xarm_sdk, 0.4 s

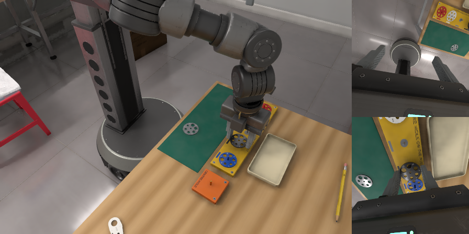R 638 -273 43, 0 0 -100, 100 -7 0, 47. L 526 34 301, 0 0 -100, 0 -100 0, 110. Camera 750 -732 628, -38 56 -74, 85 53 -4
right.set_servo_cartesian([637.8, -272.6, 43.4, -180.0, -0.2, 86.2])
right.set_gripper_position(362)
left.set_servo_cartesian([526.2, 33.9, 300.9, -180.0, 0.0, 0.0])
left.set_gripper_position(850)

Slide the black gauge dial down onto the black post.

right.set_servo_cartesian([638.3, -272.7, 33.5, -180.0, -0.2, 86.2])
right.set_gripper_position(290)
left.set_servo_cartesian([526.3, 33.8, 300.8, -180.0, 0.0, 0.0])
